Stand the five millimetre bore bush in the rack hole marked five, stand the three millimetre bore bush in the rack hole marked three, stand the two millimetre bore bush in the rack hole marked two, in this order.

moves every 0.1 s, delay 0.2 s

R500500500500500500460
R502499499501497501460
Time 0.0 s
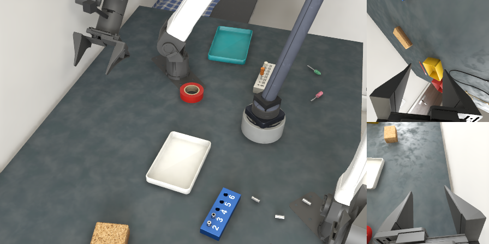C544 R445648447476568431403485520075 L523646311433573509542548423075

R506496497503492502460
R510494492506485505477
R514492487508478509500
R517490480510470515500
R521493474512464520500
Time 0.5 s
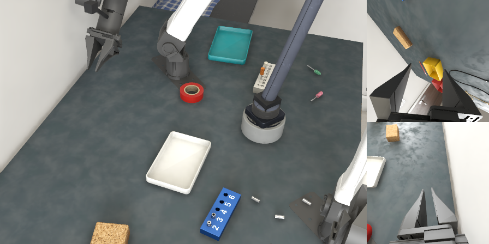C544 R446647446478569431402484515017 L523646311433573509542548423075

R525497470513460523500
R526499468512458525500
R526501467511457527500
R523502466510457528500
R521503464508456530500
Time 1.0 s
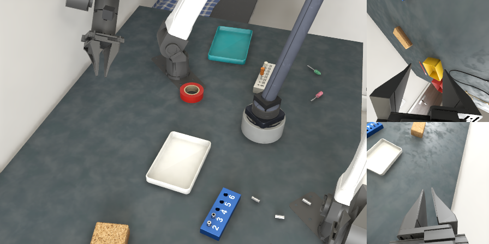C544 R454645436492572432409466475017 L523646311433573509542548423075

R519502463506456531500
R518502462504455531500
R518503461503455531500
R519504462502455530500
R520505463501455530500
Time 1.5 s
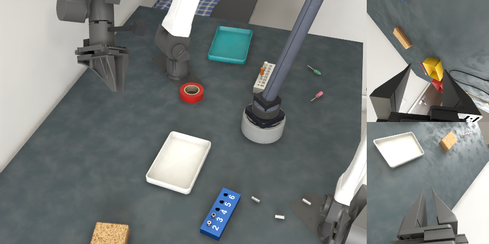C544 R465646424506577436443450435017 L523646311433573509542548423075

R521506464501454529500
R521507465500454528500
R522507466500453526500
R523508467499453525500
R524509468499452524500
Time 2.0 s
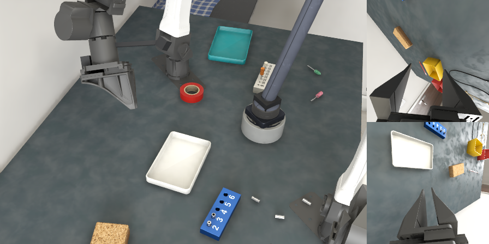C544 R474647412517580443495443418017 L523646311433573509542548423075

R526510469498452524500
R526511470498451523500
R526511471498451523500
R525511471497451522500
R524511471497451521500
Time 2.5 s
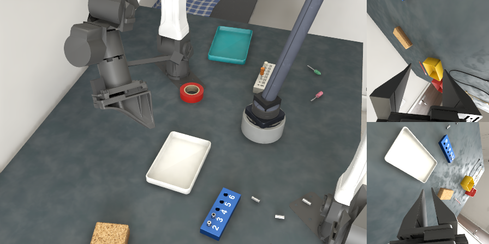C544 R484649400525584451548445431017 L523646311433573509542548423075

R524512471496450521500
R523513471496450520500
R523514472495449520500
R523515472495449519500
R523515472495449519500
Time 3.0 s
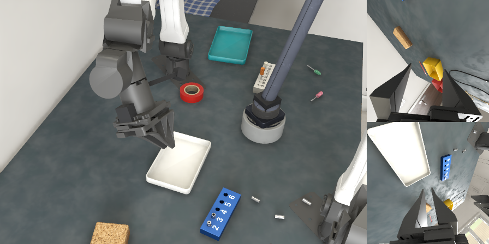C544 R494651389530587460585456470017 L523646311433573509542548423075

R523516472494448518500
R523516472494448518500
R524517473494448517500
R523518474494448517500
R522519474493447516500
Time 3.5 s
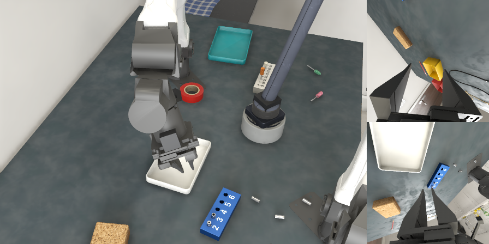C544 R503655377533589469594472521017 L523646311433573509542548423075

R520520475493449515500
R518521476494453513500
R515521479494458512500
R512520481495465510500
R509519483495471509500
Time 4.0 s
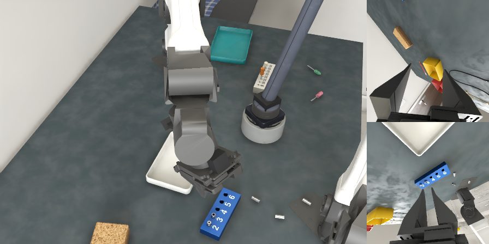C544 R512659367533592478573490567017 L523646311433573509542548423075

R507516483494477507500
R504516487496483505500
R502517494499488504500
R501516498
hold
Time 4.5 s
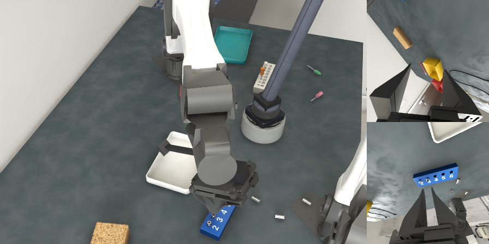C544 R516663362533593481553499585017 L523646311433573509542548423075

hold
R501511500501498502500
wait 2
R496510499500500502500
R492509499499501501500
R490510500498501501500
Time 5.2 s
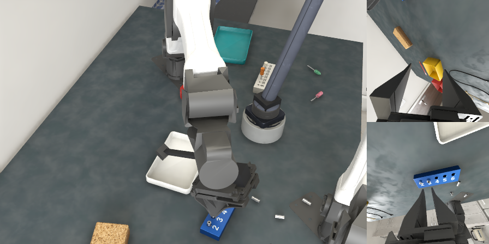C544 R516664362533593482549500587017 L523646311433573509542548423075

R489508502
R491502502496501501500
R492493498
R494487495
R495489495
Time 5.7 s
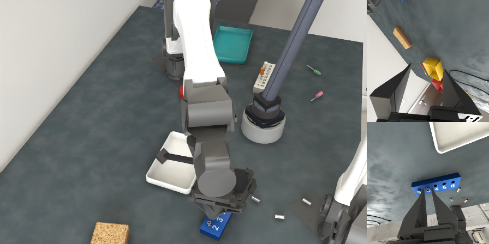C544 R514670364532594485550497587017 L523646311433573509542548423075

R495492496
R495494498
hold
hold
hold
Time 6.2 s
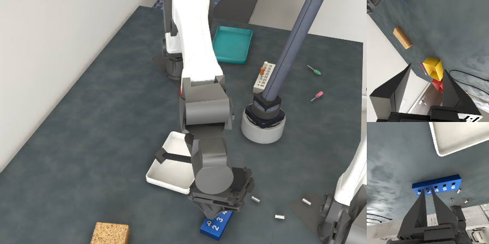C544 R514670364532593482550499586017 L523646311433573509542548423075

R495491496496500501482
hold
hold
hold
hold
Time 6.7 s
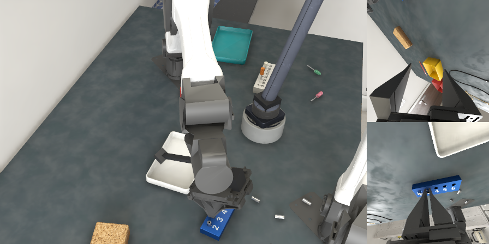C544 R514670364532593482550500586007 L523646311433573509542548423075

hold
hold
R496491497
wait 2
R495485498
R495479499497500501500
R495474499
R495470500
R495467499
R496467500
R501467504496499501500
R507468510496497501500
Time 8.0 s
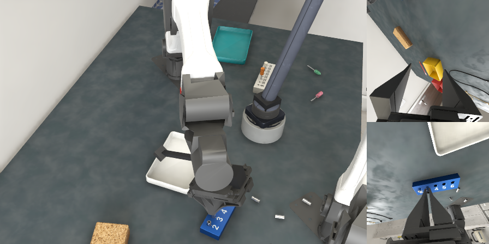C544 R514668364532593482550499587007 L523646311433573509542548423075

R513474514494496501500
R517480516492495500500
R517491519493495500500
R515500516494495500500
R509504510495497500500
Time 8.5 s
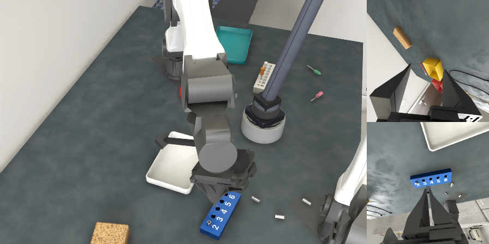C544 R516661368533593481548501588007 L523646311433573509542548423075

R504503505496498501500
R502499501
hold
hold
R501490497496499500500
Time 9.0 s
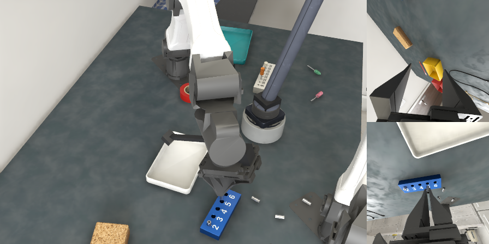C544 R519665373533593482545501589007 L523646311433573509542548423075

R501490497
hold
R501492498
R501498499499499501500
R500504500501499501500
R500510501502499501500
R500515502
R500517502
R500518502
R499518502
R499517501
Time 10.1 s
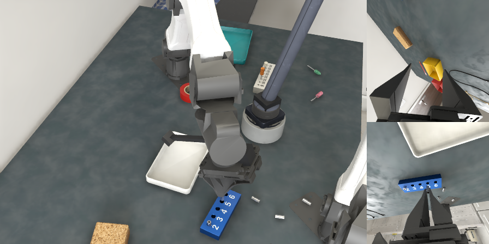C544 R519666373533593482545501589007 L523646311433573509542548423075

R499515500
R499516500
R500517501
R500518501
R500520501
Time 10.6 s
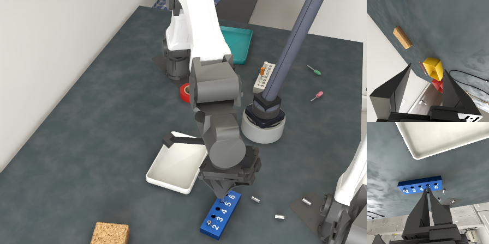C544 R519667373533593482545501589007 L523646311433573509542548423075

R500520501
R499520501
hold
hold
hold
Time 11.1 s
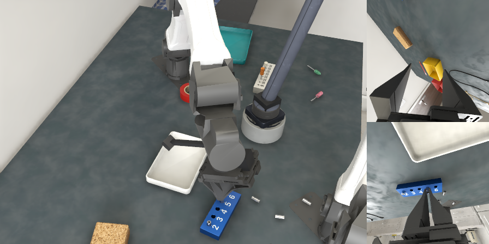C544 R519670373533593482545501589007 L523646311433573509542548423075

hold
R499510501502499501510
R500507501501499501500
R500494499499499501500
R500482498497499501500
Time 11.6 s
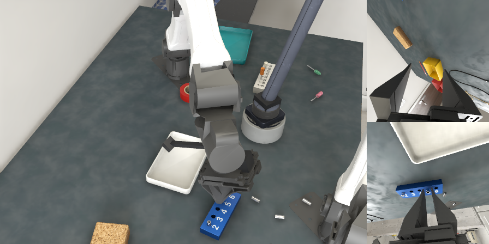C544 R519670373533593482545501589017 L523646311433573509542548423075

R500476499
R499472499498500501500
R493468495500503500500
R487469489502505499500
R482480480505507499500
R479498473507508499500
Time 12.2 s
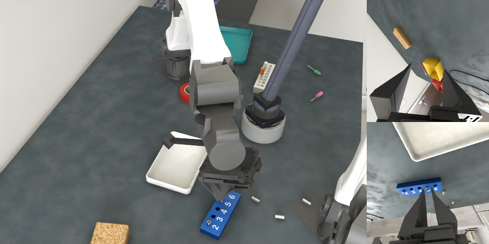C544 R519667373533593482545501589017 L523646311433573509542548423075

R479518472509508499500
R482533478510507499500
R489536488509505498500
R495529493
R498517495
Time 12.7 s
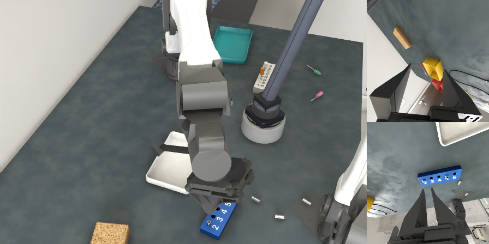C544 R512664361532593480552501586017 L523646311433573509542548423075

R501509495
R501506495500501498500
R501505496
hold
hold
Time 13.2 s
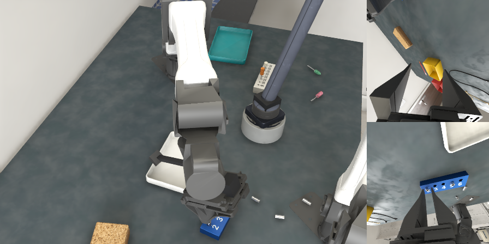C544 R511668360532593482553498585017 L523646311433573509542548423075

R506508497500500498500
R510510496499499498500
R511511496
R511512496
R509513498
R508514500
hold
R505514502503500499500
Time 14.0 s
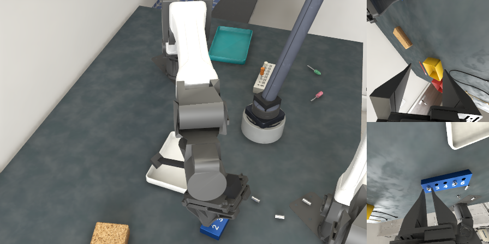C544 R513668359532593480552500585017 L523646311433573509542548423075

hold
hold
hold
R501502500500501498500
R498493498497501498500
R496491499497502498500
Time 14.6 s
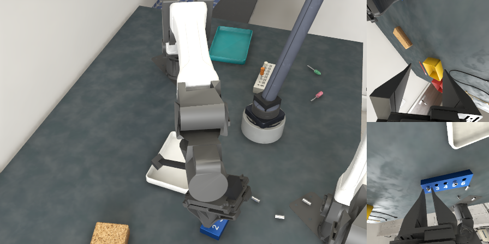C544 R513669359532593480552500585017 L523646311433573509542548423075

R497492500
hold
R499489499
hold
hold
R499489499497501498483
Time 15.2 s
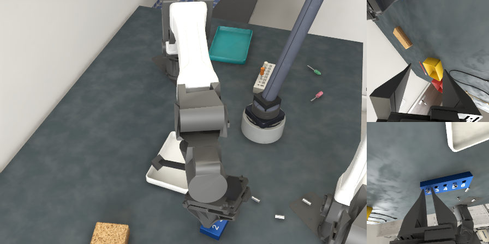C544 R512670359532592480553500585017 L523646311433573509542548423075

hold
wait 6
R499483499
R499479499498501499500
R499484502501501499500
R499489504503501499500
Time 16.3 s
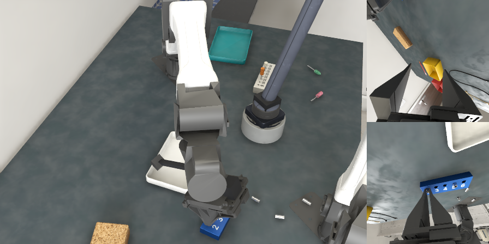C544 R512670359533592480553500585007 L523646311433573509542548423075

hold
R500490503
R504481505501500499500
R509471505498499499500
R512473505495498498500
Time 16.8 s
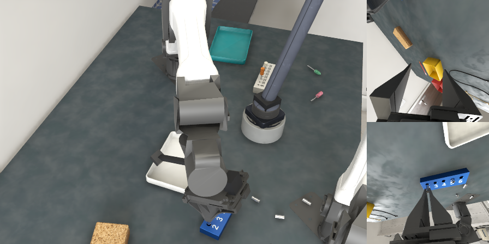C544 R512667360533592480553500585007 L523646311433573509542548423075

R513480506494498498500
R513485507494498498500
R512490508495498498500
R509495504
R507497502497499499500
